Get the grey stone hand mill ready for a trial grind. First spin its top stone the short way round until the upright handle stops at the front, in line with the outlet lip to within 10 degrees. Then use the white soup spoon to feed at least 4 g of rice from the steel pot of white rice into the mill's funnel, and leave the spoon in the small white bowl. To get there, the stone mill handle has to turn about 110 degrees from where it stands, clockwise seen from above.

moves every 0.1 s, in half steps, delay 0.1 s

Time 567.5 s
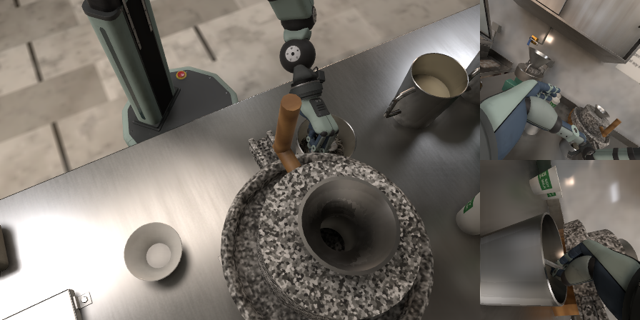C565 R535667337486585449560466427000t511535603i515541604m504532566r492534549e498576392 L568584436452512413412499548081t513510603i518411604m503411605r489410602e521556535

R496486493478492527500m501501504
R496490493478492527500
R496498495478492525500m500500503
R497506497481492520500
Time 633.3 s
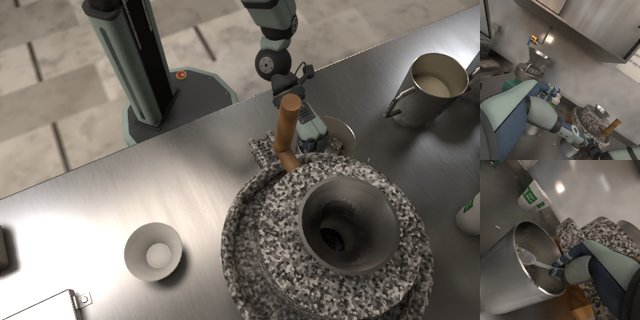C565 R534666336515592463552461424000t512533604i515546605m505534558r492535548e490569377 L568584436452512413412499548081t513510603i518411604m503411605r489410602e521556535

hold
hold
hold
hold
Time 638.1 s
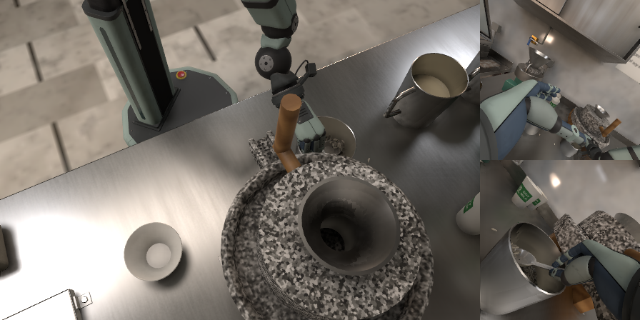C565 R533665337518593467544462418000t512533604i515546605m505534558r492535548e489569376 L568584436452512413412499548081t513510603i518411604m503411605r489410602e521556535

R490494501508514477500
R490492503506512476500
R489492507502514479500
R490492509501518481500
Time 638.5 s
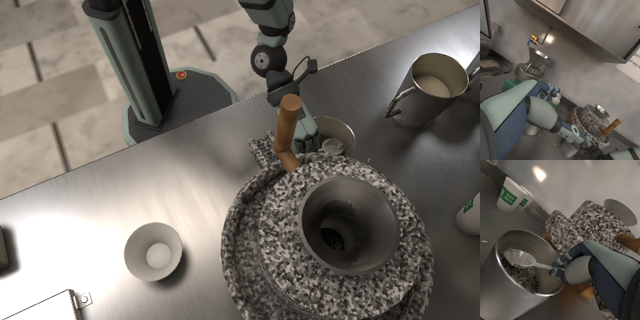C565 R532664337530591470528462412000t512533604i515546605m505534558r492535548e489569374 L568584436452512413412499548081t513510603i518411604m503411605r489410602e521556535

R492492510499520482500
R494490510499520482500
R494486510503522481500e515508523
R496484509503522482500e515500531
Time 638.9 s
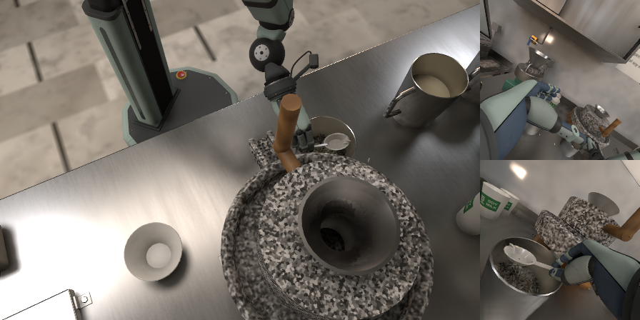C565 R531662339538586465509459409000t512533604i515546605m505534558r492535548e491573376 L568584436452512413412499548081t513510603i518411604m503411605r489410602e521556534

R498480509503518481500e514494536
R498476507502516479500e512490536
R497472505502514479500e507486533
R497470505502510479500e504484530
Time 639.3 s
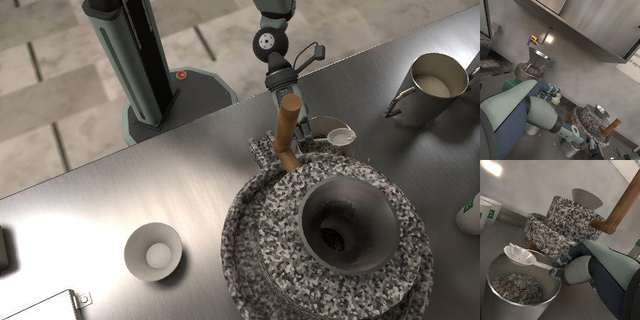C565 R531658341545581462490462408000t512533604i515546605m505534558r492535548e494571384 L568584436452512413412499548081t513510603i518411604m503411605r489410602e521555534

R499476502502506485500e503486526
R498486501500502492500e503492518
R498494501e502500508
Re501500502
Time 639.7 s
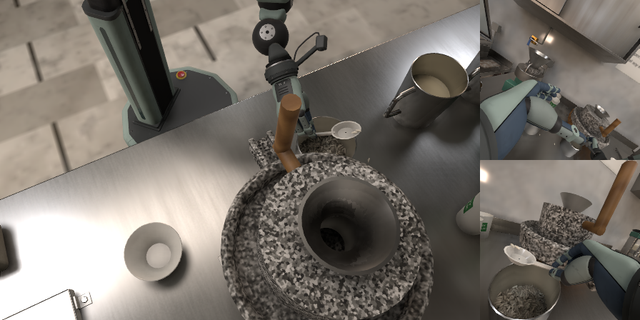C565 R531653341552576460481465408000t512533604i515546605m505534558r492535548e495568389 L568584436452512413412499548081t513510603i518411604m503411605r489410602e521555534

hold
hold
hold
hold
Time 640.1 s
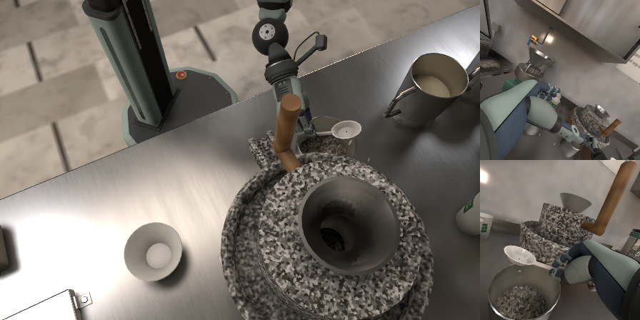C565 R531653341552575460481465408000t512533604i515546605m505534558r492535548e495568390 L568584436452512413412499548081t513510603i518411604m503411605r489410602e521556534

hold
hold
hold
Rm500498502
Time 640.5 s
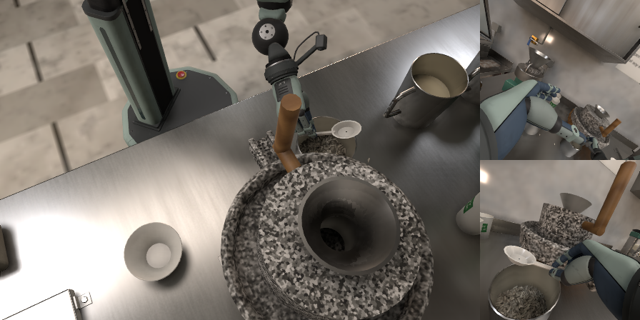C565 R531653341552575460481465408000t512533604i515546605m505534558r492535548e495568390 L568584436452512413412499548081t513510603i518411604m503411605r489410602e521556534

Rm500501505
Rm500501505
Rm500501505
hold
Rm500499502
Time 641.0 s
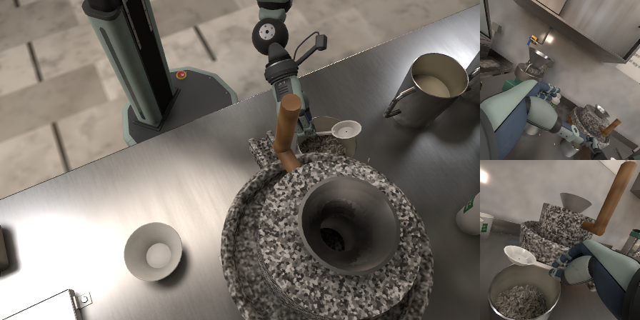C565 R531653341552575460481465408000t512533604i515546605m505535563r492535548e495568390 L568584436452512413412499548081t513510603i518411604m503411605r489410602e521556534

Rm500499502
hold
hold
Rm500499502
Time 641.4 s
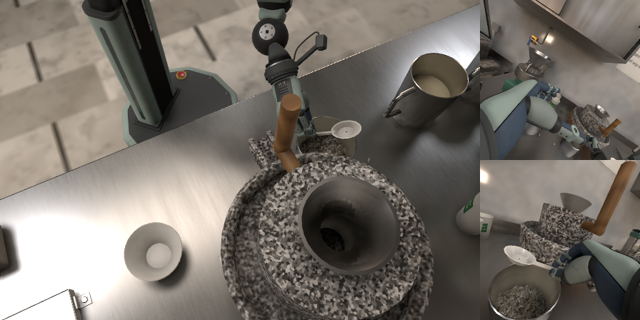C565 R531653341552575460481465408000t512533604i515546605m505534566r492535548e495568390 L568584436452512413412499548081t513510603i518411604m503411605r489410602e521556534

Rm500499502
Rm500499502
Rm500499502
Rm500499502
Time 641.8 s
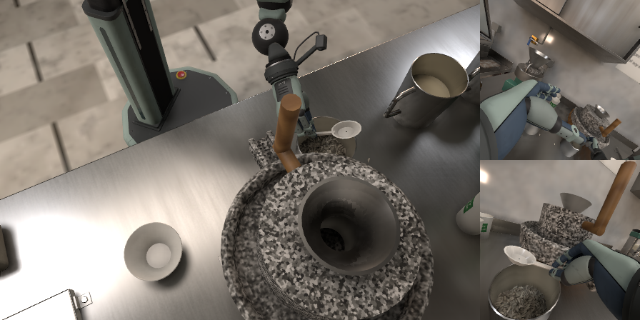C565 R531653341552575460481465408000t512533604i515546605m505533568r492535548e495568390 L568584436452512413412499548081t513510603i518411604m503411605r489410602e521556534

Rm500499503
hold
hold
hold
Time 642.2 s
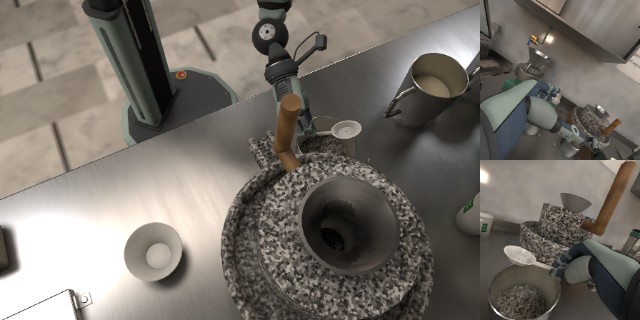C565 R531653341552575460481465408000t512533604i515546605m505532571r492535548e495568390 L568584436452512413412499548081t513510603i518411604m503411605r489410602e521556534

Rm500499503
hold
hold
Rm500500503
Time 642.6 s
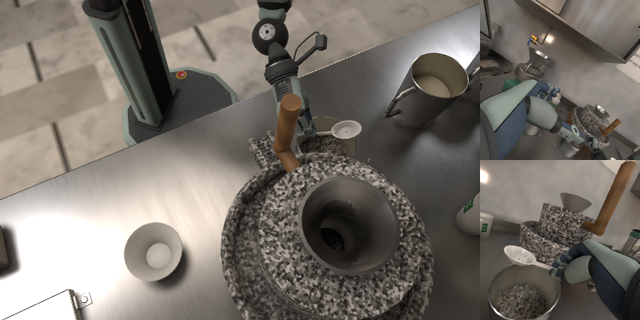C565 R531653341552575460481465408000t512532604i515546605m505531573r492535548e495568390 L568584436452512413412499548081t513510603i518411604m503411605r489410602e521556534

hold
Rm500500503
hold
hold
